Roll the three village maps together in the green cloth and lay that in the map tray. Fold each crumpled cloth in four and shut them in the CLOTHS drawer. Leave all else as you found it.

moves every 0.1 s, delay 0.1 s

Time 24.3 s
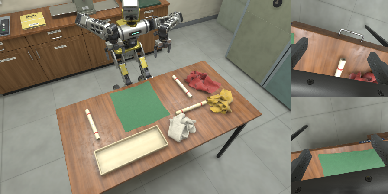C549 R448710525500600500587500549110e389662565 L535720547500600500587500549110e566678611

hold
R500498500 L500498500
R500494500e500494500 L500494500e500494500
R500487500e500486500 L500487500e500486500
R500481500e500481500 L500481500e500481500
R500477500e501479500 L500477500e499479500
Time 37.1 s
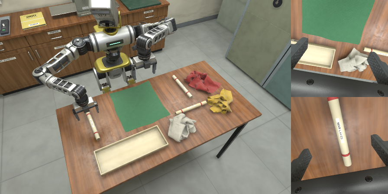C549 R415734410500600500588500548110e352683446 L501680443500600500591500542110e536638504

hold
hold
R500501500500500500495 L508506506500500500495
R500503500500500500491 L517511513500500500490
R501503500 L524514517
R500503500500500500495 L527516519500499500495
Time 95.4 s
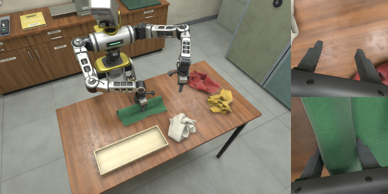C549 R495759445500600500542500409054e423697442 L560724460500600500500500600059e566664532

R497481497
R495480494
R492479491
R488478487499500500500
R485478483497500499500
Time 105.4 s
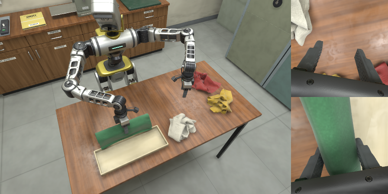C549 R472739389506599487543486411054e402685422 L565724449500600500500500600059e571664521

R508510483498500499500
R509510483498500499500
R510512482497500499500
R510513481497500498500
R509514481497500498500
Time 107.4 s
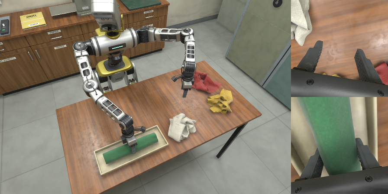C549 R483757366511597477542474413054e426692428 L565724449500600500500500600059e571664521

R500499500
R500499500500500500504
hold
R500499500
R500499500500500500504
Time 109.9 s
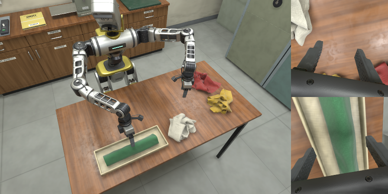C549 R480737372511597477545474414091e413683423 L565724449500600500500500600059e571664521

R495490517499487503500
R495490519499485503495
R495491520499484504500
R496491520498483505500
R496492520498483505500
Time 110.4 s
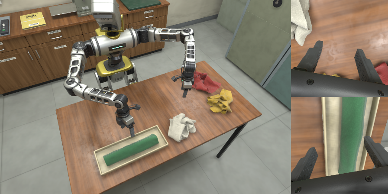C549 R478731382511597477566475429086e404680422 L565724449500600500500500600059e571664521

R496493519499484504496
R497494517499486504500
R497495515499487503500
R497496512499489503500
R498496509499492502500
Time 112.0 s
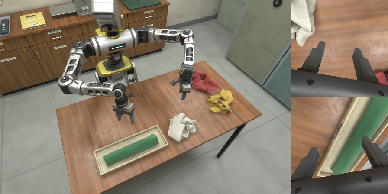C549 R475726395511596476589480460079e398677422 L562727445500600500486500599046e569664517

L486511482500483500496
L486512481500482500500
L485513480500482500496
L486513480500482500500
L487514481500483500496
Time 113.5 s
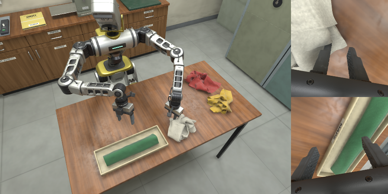C549 R475726395511596476589480460079e398677422 L547757421500600500424500566029e553680490

L501510500
L501508500
L500506499
L500504499
L500503500
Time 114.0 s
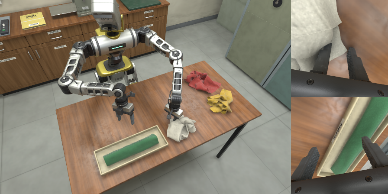C549 R475726395511596476589480460079e398677422 L547761421500600500424500565029e551683489

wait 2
L500503500500500500495
hold
L500503501
hold
L500503501501500501495
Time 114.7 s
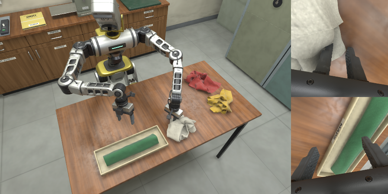C549 R475726395511596476589480460079e398677422 L547761421500600499424501565024e551683489

hold
L500503500
hold
L500503501500500500495
hold
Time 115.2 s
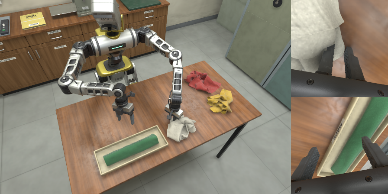C549 R475726395511596476589480460079e398677422 L548761420500600500424500565015e551683489

L500503501
hold
L500503501501500500495
L501503500
hold
hold
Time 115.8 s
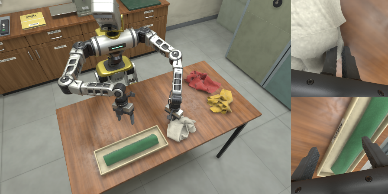C549 R475726395511596476589480460079e398677422 L548761420500600500424500565010e551683489

L500503501500500500497
hold
L501503500
L501503500501500500495
hold
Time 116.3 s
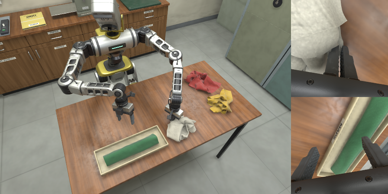C549 R475726395511596476589480460079e398677422 L548761420500600500424500565005e551683489

hold
hold
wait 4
R498498502503501499500 L500495502
R495496505505502497500 L499486504
R492494507506502495500 L497477504e507482505
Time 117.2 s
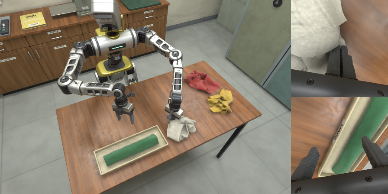C549 R474726395512597479589480458079e398677422 L548759421500600500424500565001e551683489

R491493508506503495500 L496473505
R491493508507504495500 L496472506499501501500
R491493509508504494500 L496471507498502502500
R489492509509503493500 L495469508497502502500
R488491510509504493500 L494467509496503502500
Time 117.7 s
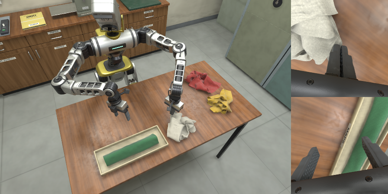C549 R469722400522597491583477450079e389678422 L546744424499600498425501567001e556673494

R488491511510504493500 L493466510494504503500
R488490511510504493500 L493465511493504504500
R488489511510505492500 L493465511493505504500
R487489512511505492500 L492464511493505504500
R486489512511505492500 L492464511493505504500
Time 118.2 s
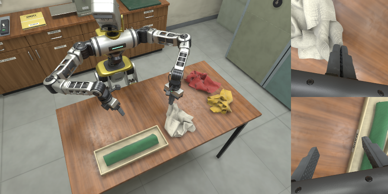C549 R462716406535593506575475438079e377680425 L542725430493599485431505572001e564665506

R487488512511505492500 L492464511494505504500
R487488512511504492500 L491465512495504505500
R486488511512505491500 L490465512495503506500e506490520
R486488511512505491500 L489465512495503506500e505490519
R486487511511505492500 L488464512495504506500e504492517
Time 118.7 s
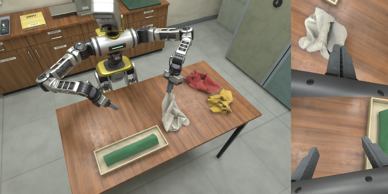C549 R455709413551583521565479427079e365681430 L537705436482595475435508576001e568659518

R487488511511505492500 L488465513495503506500
R487488511511504492500 L488464513495503507500
R487488511510504492500 L487464513495503507500
R487488510510504492500 L486464513495503507500
R488488509510504493500 L486463514495504506500
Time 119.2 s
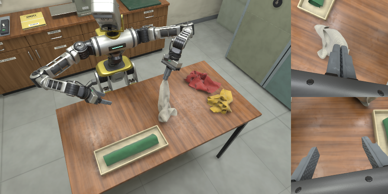C549 R447702419566569531555485418079e353682438 L530685443469589467439508579001e570656526

R488489509510504493500 L486463514495504506500
R489490509509504493500 L485463513495504507500e500493511
R489490508508504494500 L485462513494503508500e499492510
R490491507508503495500 L484459514493503509500
R491491507507503495500 L482457515493503509500
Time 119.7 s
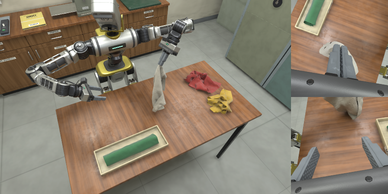C549 R441696423576554536547493412079e344681446 L522664451456580460443509582001e570652532

R492492506506503495500 L480456515493504510500
R493493505505502495500 L480457515493504510500
R494495504505502496500 L483463513493503509500
R496496503504502497500 L487471510495502507500
R498497501 L493484505497501504500
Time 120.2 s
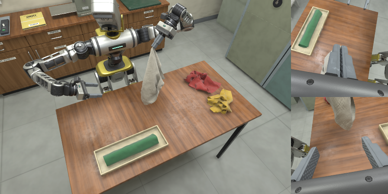C549 R437693426582543537542499409079e339679453 L512642459440565453446511584001e570650535

R499499500501500500500
L500500500
hold
L500500500
hold
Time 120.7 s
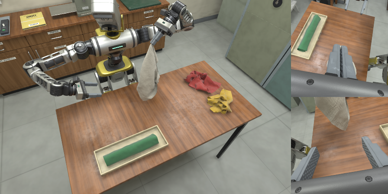C549 R437692426582542538542500409079e338678454 L511639460439563453447511584001e570650536

hold
hold
hold
hold
hold
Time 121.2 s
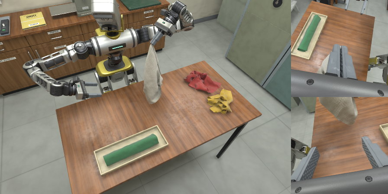C549 R437692426582542538542500409079e338678454 L511639460439563453447511584001e570650536

hold
hold
hold
hold
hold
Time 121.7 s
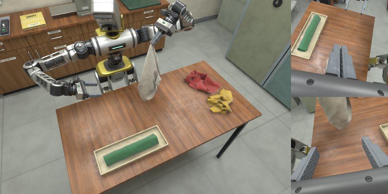C549 R437692426582542538542500409079e338678454 L511639460439563453447511584001e570650536

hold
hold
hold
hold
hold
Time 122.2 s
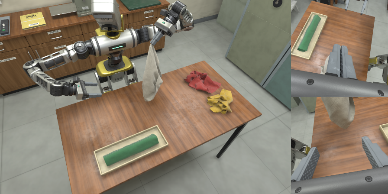C549 R437692426582542538542500409079e338678454 L511639460439563453447511584001e570650536

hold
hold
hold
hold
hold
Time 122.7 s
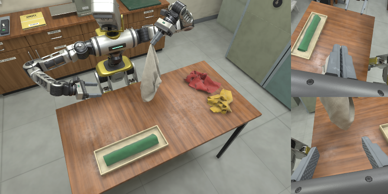C549 R437692426582542538542500409079e338678454 L511639460439563453447511584001e570650536

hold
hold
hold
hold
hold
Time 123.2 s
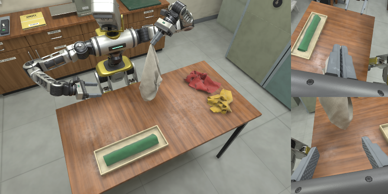C549 R437692426582542538542500409079e338678454 L511639460439563453447511584001e570650536

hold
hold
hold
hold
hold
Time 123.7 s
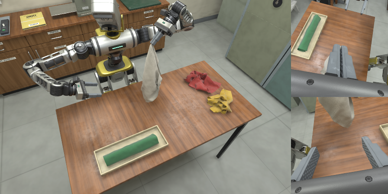C549 R437692426582542538542500409079e338678454 L511639460439563453447511584001e570650536

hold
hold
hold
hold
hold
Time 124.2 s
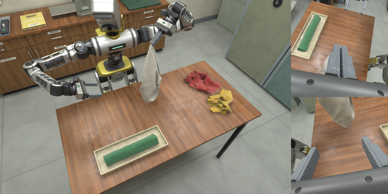C549 R437692426582542538542500409079e338678454 L511639460439563453447511584001e570650536

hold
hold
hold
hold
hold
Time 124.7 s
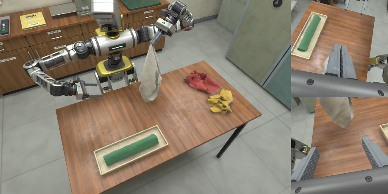C549 R437692426582542538542500409079e338678454 L511639460439563453447511584001e570650536

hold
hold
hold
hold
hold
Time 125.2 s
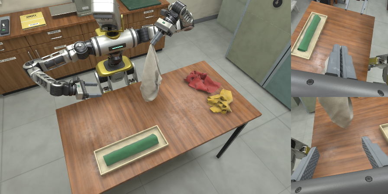C549 R437692426582542538542500409079e338678454 L511639460439563453447511584001e570650536

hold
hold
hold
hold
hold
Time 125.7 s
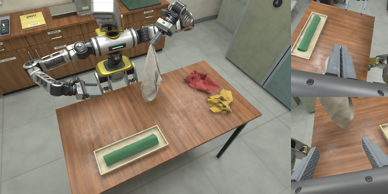C549 R437692426582542538542500409079e338678454 L511639460439563453447511584001e570650536

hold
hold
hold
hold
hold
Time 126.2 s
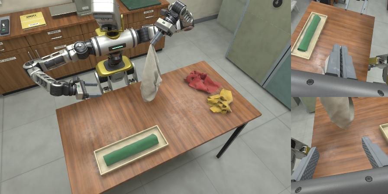C549 R437692426582542538542500409079e338678454 L511639460439563453447511584001e570650536

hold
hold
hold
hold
L500500500494506495500e499497501
L500500500487513490500
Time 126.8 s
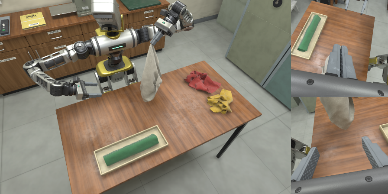C549 R437692426582542538542500409079e338678454 L511639460439563453448513584001e570650536

L500500500482519486500
L500500500478524482500
L500500500474527480500
L500500500472528479500
L500500500472529478500
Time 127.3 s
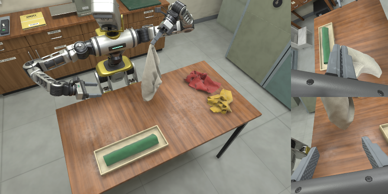C549 R437692426582542538542500409079e338678454 L511639460439563452496557582001e570651534

L500500500473529478500e500503495
L500500500474528479500
L500500500475526481500
L500500500477524482500
L500500500479522484500
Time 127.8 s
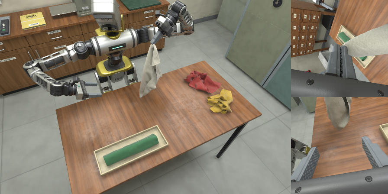C549 R437692426582542538542500409079e338678454 L511639460439563453555577532001e571654531

L500500500482518487500
L500500500486514490500
L500500500493508494500
hold
hold
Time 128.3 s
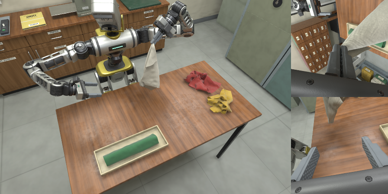C549 R437692426582542538542500409079e338678454 L511639460439563453573568497001e571656528

hold
L500500500499500500500
hold
hold
hold
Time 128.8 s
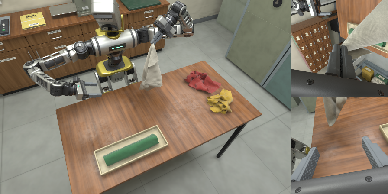C549 R437692426582542538542500409079e338678454 L511639460439563452573568496001e571656528

hold
hold
hold
hold
hold
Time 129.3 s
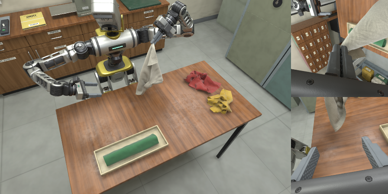C549 R437692426582542538542500409079e338678454 L511639460439563452573568496001e571656528

hold
hold
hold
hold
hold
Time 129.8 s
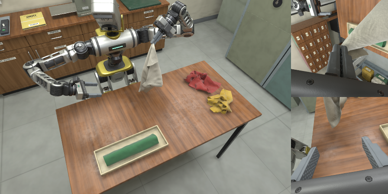C549 R437692426582542538542500409079e338678454 L511639460439563452573568496001e571656528

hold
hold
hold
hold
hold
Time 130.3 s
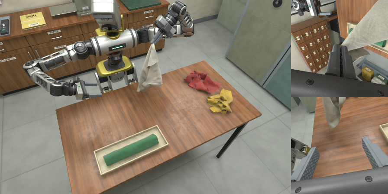C549 R437692426582542538542500409079e338678454 L511639460439563452573568496001e571656528

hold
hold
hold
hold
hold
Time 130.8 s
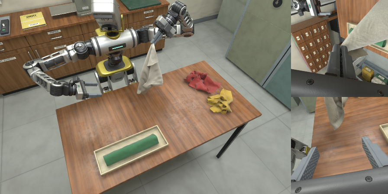C549 R437692426582542538542500409079e338678454 L511639460439563452573568496001e571656528

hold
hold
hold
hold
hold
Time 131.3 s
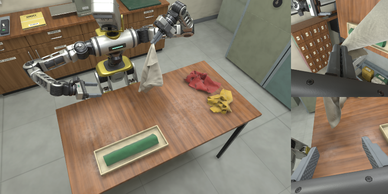C549 R437692426582542538542500409079e338678454 L511639460439563452573568496001e571656528

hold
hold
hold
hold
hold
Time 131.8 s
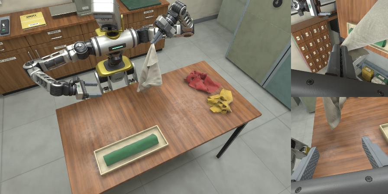C549 R437692426582542538542500409079e338678454 L511639460439563452573568496001e571656528

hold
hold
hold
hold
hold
